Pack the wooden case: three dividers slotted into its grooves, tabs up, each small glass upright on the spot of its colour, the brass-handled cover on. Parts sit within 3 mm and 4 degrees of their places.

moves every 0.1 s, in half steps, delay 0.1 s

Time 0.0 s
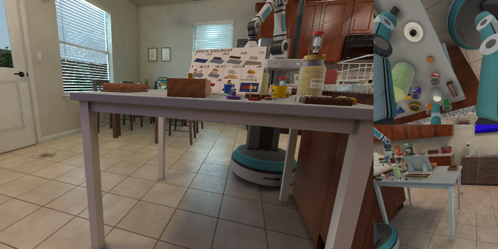C512 R617457624500600500599500489158t500410647i585472647m553573647r447573647l415472647e680330672

hold
Ri502499499l498499499
Ri510497495l490497495
Ri519494489l481494489
Ri518494489l482494489
Ri516495489l484495489
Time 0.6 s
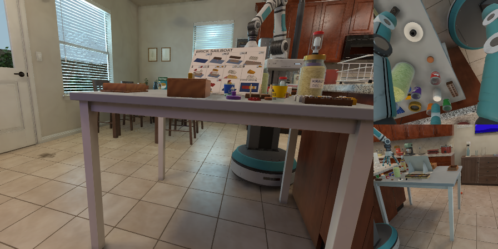C512 R617457624500600500599500489158t500410647i597468641m553573647r447573647l403468641e680330672

Ri512496490l488496490
Ri507498494l493498494
Ri505499496l495499496
hold
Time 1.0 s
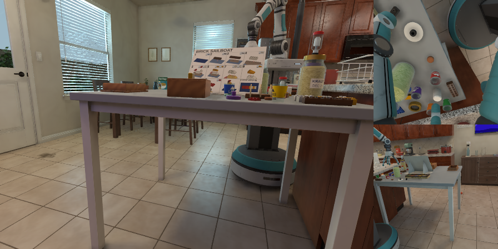C512 R617457624500600500599500489158t500410647i611464630m553573647r447573647l389464630e680330672

R504500494500498500500t500504500m498497500r502497500
R514502484500494500500t500507500m496494500r504494500
R528506466500490500500t500510500m494492500r506492500
R544508446500484500500t500511500m494492500r506492500
R552510437500480500500t500509500m494491500r506491500
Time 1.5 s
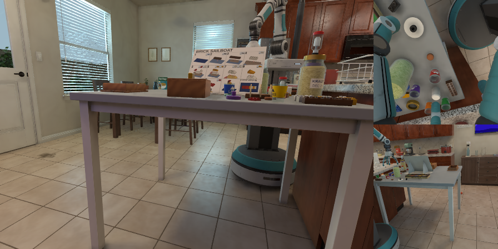C512 R620457620500600500600500493150t500417647i613464629m549567647r451567647l387464629e680330671

R550510439500480500500t500507500m494491500r506491500
R539508454497486499500t500505500m494491500r506491500
R524504472497490499500t500505500m493491500r507491500
R512502487t500506500m493491500r507491500
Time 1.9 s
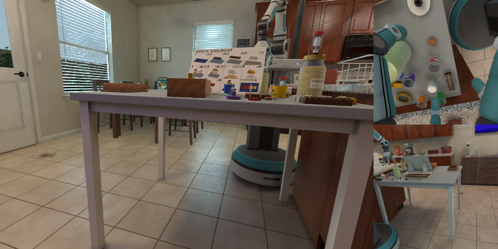C512 R630460607500600500600500506126t500427647i613464629m541556647r459556647l387464629e680331667

R505500496t500507500m493491500r507491500
Rt500508500m493491500r507491500
Rt500508500m493491500r507491500
Rt500508500m493491500r507491500
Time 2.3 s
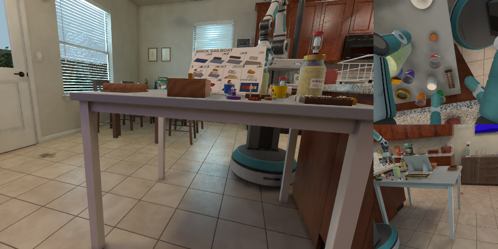C512 R632460606500600500600500508103t500435647i613464629m533546647r467546647l387464629e680331666

Rt500508500m493490500r507490500
Rt500509500m493490500r507490500
R499498503t500510500m493490500r507490500
Rt500510500m493490500r507490500
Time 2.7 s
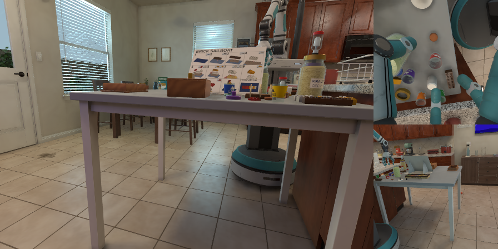C512 R632460606500600500600500508078t500445647i613464629m525535647r475535647l387464629e680331666

Rt500511500m493490500r507490500
Rt500511499m493490499r507490499
R501498502t500512499m493490499r507490499
Rt500511500m493491500r507491500
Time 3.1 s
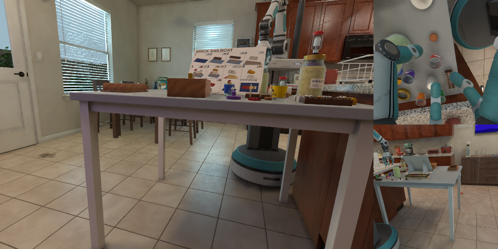C512 R632460606500600500600500508051t500458647i613464629m517524647r483524647l387464629e680331666

Rt500511500m497496500r503496500
Rt500511500m497496500r503496500
Rt500512500
Rt500503499m498498499r502498499
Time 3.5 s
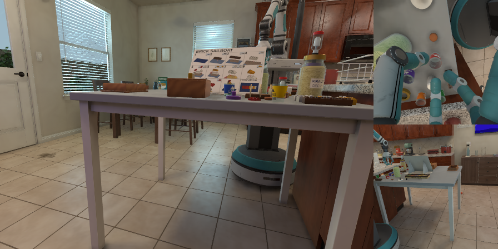C512 R632460606500600500600500508030t500472647i613464629m512517647r488517647l387464629e680331666

Rt500510495i497501503m493490495r507490495l503501503 B500499500
Rt500502500i500499500m500499500r500499500l500499500 B498497502
Rm501501501r499501501 B496493504
Rt500499503i501499499l499499499 B495489505
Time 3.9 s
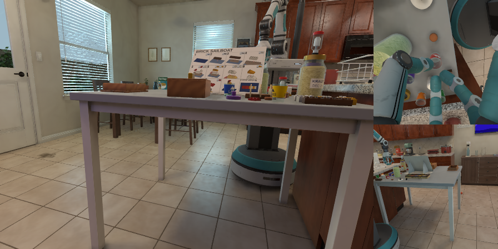C512 R632460606500600500600500508013t500482644i612464630m508510645r492510645l388464630e680331666

Rt500504498i499500501m498497498r502497498l501500501 B493485507
Rt500502500i500501500m501501500r499501500l500501500 B491482509
B489478510
Ri501500499l499500499 B488475512
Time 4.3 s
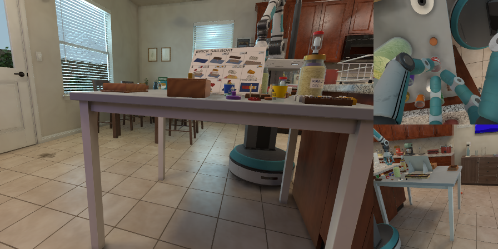C512 R628460608500600500599500511015t500483645i612463630m509512645r491512645l388463630e675331670

B486471514
B485468515
B483465516
B482462518
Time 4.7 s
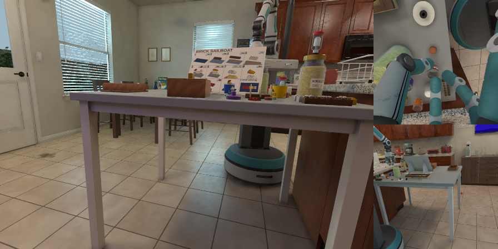C512 R620460613500600500599500515020t500482646i611464631m511514646r489514646l389464631e664331676

B481459520
B480457521
B478455522
B477452523
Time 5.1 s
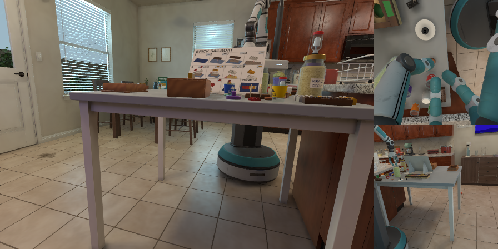C512 R607460619500600500598500521020t500482646i611464631m511514646r489514646l389464631e645331687

B476450524
B476448525
B475447526
B474445526
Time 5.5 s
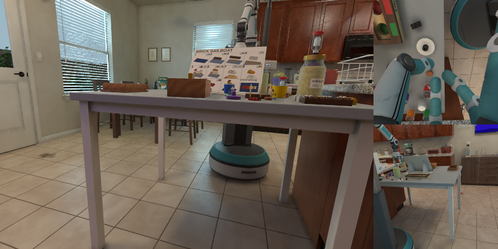C512 R594460625500600500596500527020t500482646i611464631m511514646r489514646l389464631e630331693

B474444526
B474443527
B473442528
B473442528
